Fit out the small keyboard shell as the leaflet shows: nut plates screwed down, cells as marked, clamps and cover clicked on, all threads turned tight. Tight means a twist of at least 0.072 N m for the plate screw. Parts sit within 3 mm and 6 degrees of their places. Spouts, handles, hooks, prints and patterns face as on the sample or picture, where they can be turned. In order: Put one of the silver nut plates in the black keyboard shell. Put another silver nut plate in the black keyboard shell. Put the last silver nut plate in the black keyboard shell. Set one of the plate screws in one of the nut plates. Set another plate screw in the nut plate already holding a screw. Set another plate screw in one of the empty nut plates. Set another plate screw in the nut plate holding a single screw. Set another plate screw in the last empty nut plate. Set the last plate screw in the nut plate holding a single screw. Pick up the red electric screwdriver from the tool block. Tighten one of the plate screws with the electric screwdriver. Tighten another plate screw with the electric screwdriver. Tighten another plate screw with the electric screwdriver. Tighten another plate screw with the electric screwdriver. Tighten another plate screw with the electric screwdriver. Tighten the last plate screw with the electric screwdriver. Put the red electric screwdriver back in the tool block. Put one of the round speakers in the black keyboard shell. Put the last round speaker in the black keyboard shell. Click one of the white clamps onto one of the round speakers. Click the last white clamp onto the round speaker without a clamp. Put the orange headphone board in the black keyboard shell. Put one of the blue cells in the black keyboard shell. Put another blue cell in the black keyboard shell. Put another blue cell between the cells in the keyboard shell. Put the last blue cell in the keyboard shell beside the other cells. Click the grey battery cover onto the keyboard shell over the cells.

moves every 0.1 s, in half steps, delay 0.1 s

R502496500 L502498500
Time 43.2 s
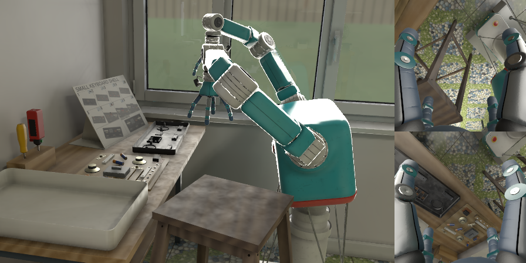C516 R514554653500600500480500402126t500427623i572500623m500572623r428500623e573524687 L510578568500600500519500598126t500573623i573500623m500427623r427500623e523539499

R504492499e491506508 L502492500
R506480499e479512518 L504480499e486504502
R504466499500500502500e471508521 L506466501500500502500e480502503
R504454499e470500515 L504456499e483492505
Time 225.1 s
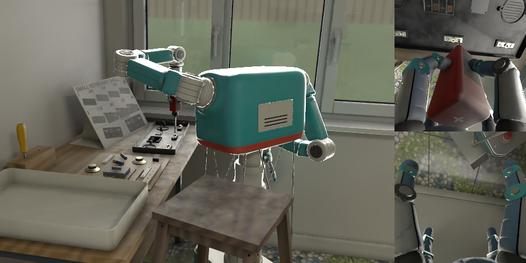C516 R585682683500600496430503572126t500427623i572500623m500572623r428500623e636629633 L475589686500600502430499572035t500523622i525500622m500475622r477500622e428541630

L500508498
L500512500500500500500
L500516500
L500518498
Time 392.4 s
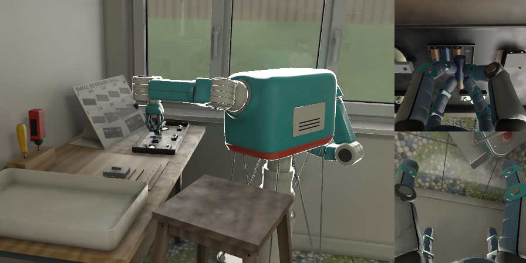C516 R610682671500600496428503569126t500427623i572500623m500572623r428500623e662629623 L451622679500600500439501579015t500513622i515500623m500485623r486500623e449562606

Li478498486r522498486
Li478498486r522498486
Li478498486r522498486
L500498500i478498487r522498487
Li478497487r522497487
L502508500t500490495i478497487r522497487
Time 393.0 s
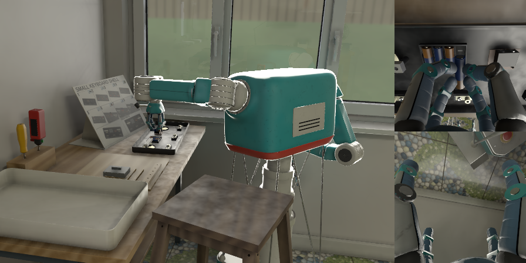C516 R610682671500600496428503569126t500427623i572500623m500572623r428500623e662629623 L451622681500600500439500579015t500513622i515500623m500485623r486500623e451562609

L502524500500498500500i478497487r522497487
L500532500i477497486r522497486
L500526500t500489494i478497486r522497486
L502516498i478497486r522497486
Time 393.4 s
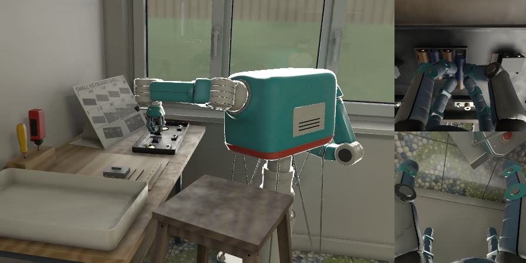C516 R610682671500600496428503569126t500427623i572500623m500572623r428500623e662629623 L451627681500600500439500579015t500513622i515500623m500485623r486500623e451564610

Li478497486r522497486
Li478497486r522497486
Li478497486r522497486
Li478497486r522497486
Li478497486r522497486
Li478497486r522497486
Li478497486r522497486
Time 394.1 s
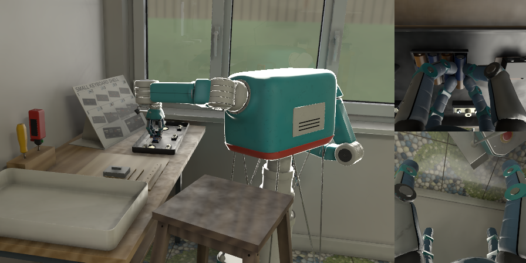C516 R610682671500600496428503569126t500427623i572500623m500572623r428500623e662629623 L451629681500600500439500579015t500513622i515500623m500485623r486500623e451566610

Li478497486r522497486
Li478497486r522497486
Li478497486r522497486
Li478497486r522497486
Lt500492496i483498491m500518490r517498491
Lt500497499i494499497m500506497r506499497
Lt500501500i501500500m500499500r499500500
Lt500502500i502500500m500498500r498500500
Lt500504500i504500500m500497500r497500500
Lm500497500r497500500
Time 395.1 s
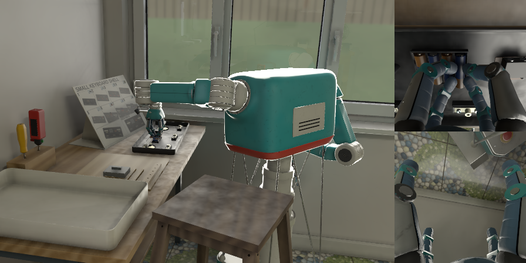C516 R610682671500600496428503569126t500427623i572500623m500572623r428500623e662629623 L451629681500600500439500579018t500514622i516500623m500484623r484500623e451566610

Li503500500r497500500
Li503500500
L500496498r499500500
L500488498
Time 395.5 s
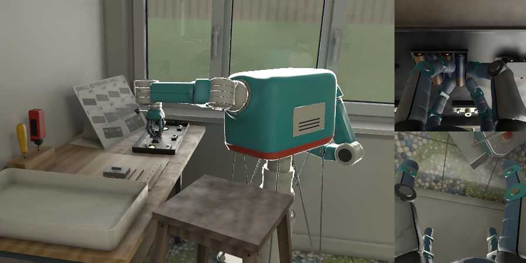C516 R610682671500600496428503569126t500427623i572500623m500572623r428500623e662629623 L451629681500600500439500579022t500517622i518500622m500482623r481500623e451566610

L500482498i502500501
L500484500t500501500m500499500r499500500
Lt500502500
Lt500502501
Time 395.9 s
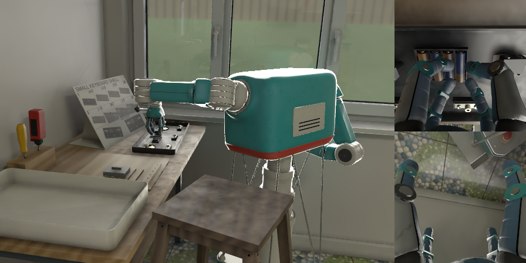C516 R610682671500600496428503569126t500427623i572500623m500572623r428500623e662629623 L451627681500600500439500579024t500518622i520500623m500481623r481500623e451564609

Lr499500500
Lt500498501i495500500m500503501r504500500
Lt500496500m500504500
Lt500495500i494500500m500504500r505500500
Lt500495500i494500500m500505500r505500500
Lt500495500i494500500m500505500r505500500
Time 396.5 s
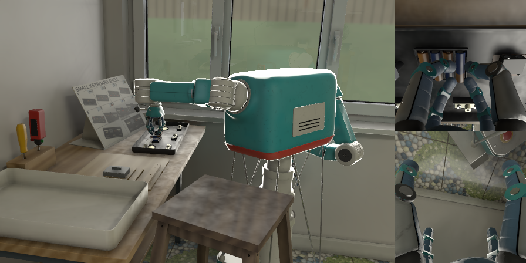C516 R610682671500600496428503569126t500427623i572500623m500572623r428500623e662629623 L451627681500600500439500579018t500515623i516500624m500484623r485500623e451564610

Lt500495500i494500499m500505500r505500500
Lt500495500i494500499m500505500r505500500
Lt500495500i494500500m500505500r505500500
Lt500495500i495500500m500505500r506500500
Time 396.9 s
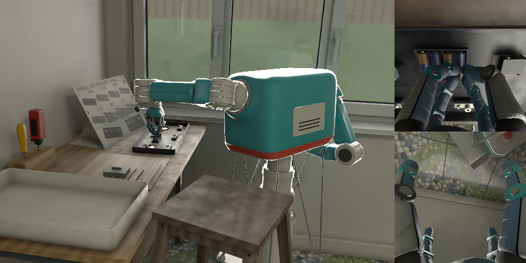C516 R610682671500600496428503569126t500427623i572500623m500572623r428500623e662629623 L451627681500600500439500579008t500510623i510500623m500489623r489500623e451564610

Lt500495500i494500500m500506500r506500500
Lt500495499i495500499m500506499r506500499
Lt500494497i491500496m500508496r508500496
Lt500493496i490500495m500509495r509500495
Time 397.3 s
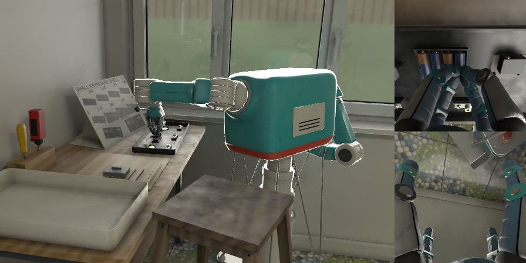C516 R610682671500600496428503569126t500427623i572500623m500572623r428500623e662629623 L451627681500600500439500579000t500507624i507500625m500493624r493500624e451564610

Lr509500495
hold
L502504498
L502512498
L500516500
L500516500i491500495r508500496
L500522498t500494497m500508496
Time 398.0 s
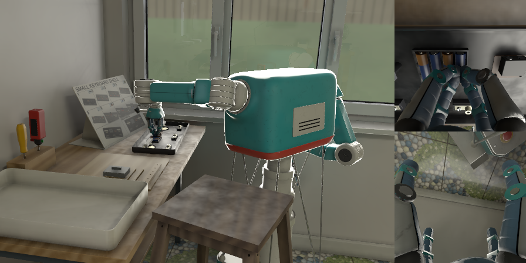C516 R610682671500600496428503569126t500427623i572500623m500572623r428500623e662629623 L451628681500600500439500579001t500507624i507500625m500493624r494500624e451565610

L500528498i492500495r507500496
L500530498
Lm500507496
Lt500489493i484500491m500515491r515500491
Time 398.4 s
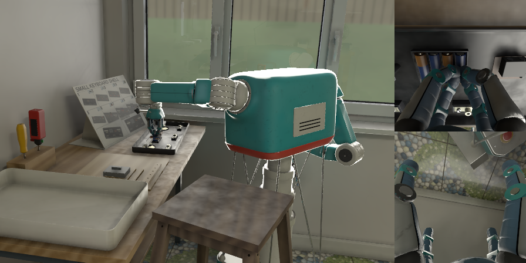C516 R610682670500600496428503569126t500427623i572500623m500572623r428500623e662628623 L451629681500600501438499579001t500507624i506500624m500493624r493500624e451566610

Lt500483489i477500485m500523485r523500485
Lt500482488i474500482m500525483r525500482
Lr525500483
L500522498i475500483m500523484
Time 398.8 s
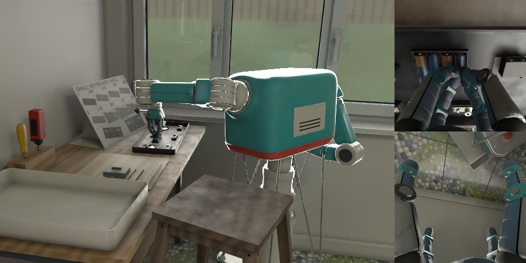C516 R610682670500600496428503569126t500427623i572500623m500572623r428500623e662629623 L451629681500600501438499579000t500505623i506500623m500494623r494500623e451566610

L502508498t500490493i484500489m500514489r516500489
L500492498t500505498i502500497m500497497r498500497
L500468500t500515500i515500500m500485500r485500500
L501442496t500515500i516500500m500485501r485500500
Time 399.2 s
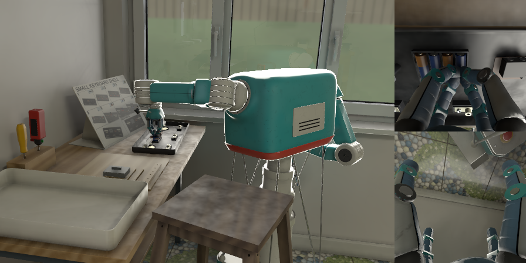C516 R610682671500600496428503569126t500427623i572500623m500572623r428500623e662629623 L451629681500600500439500579001t500507623i507500623m500493622r493500623e451565610

L499428480t500511501
L491428459
L484452430
L480482406
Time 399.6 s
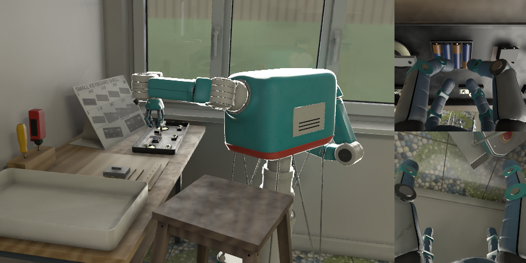C516 R610682671500600496428503569126t500427623i572500623m500572623r428500623e662629623 L450615676500600500439500579029t500522623i521500623m500479623r479500623e448558605

L476500397
L478502396500502500500
L478500396
L478500394
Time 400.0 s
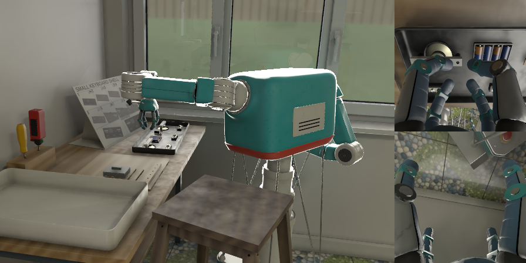C516 R610682671500600496428503569126t500427623i572500623m500572623r428500623e662629623 L445614652499600500439499579031t500522623i522500623m500478623r478500623e441555578

L478502394
L476502397500502498500
L476500397
L478500394
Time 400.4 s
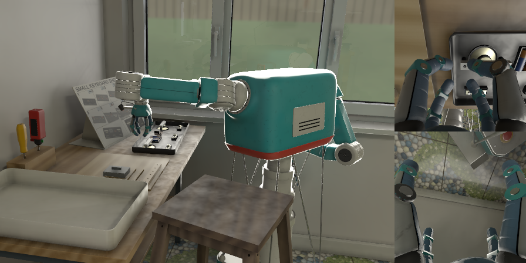C516 R610682671500600496428503569126t500427623i572500623m500572623r428500623e662629623 L440614630500600500440500580031t500522623i522500623m500478623r478500623e443550556

L478500394
L478502396500502500500
L476502395
L476500395
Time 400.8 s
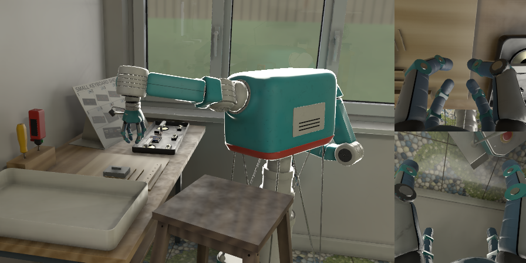C516 R610682671500600496428503569126t500427623i572500623m500572623r428500623e662629623 L436615610500600501440500580031t500522623i522500623m500478623r478500623e448544541

L476500397
L478502396
L479502400498502500500
L480500406
